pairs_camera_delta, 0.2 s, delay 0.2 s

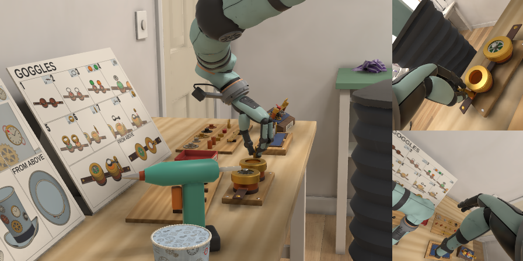R 127 -310 1202, 3 98 22, -81 -11 57, 81, tips 13 -10 103, 18 89 104, 3 90 105. L 124 41 1211, 3 97 23, -86 -9 50, 1, tips 15 -32 104, 21 -50 106, 5 -41 102. Camera 374, -3 -97 -22

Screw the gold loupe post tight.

R: position x=+0 y=+0 z=-1 rotation rx=+0.1 ry=+0.0 rz=+0.0 | L: position x=-1 y=+0 z=-1 rotation rx=-1.1 ry=-32.5 rz=-6.9 grip=+7 thumb thumb_x=-3 thumb_y=+4 thumb_z=-1 index index_x=+0 index_y=-3 index_z=-1 middle middle_x=+0 middle_y=-5 middle_z=+0
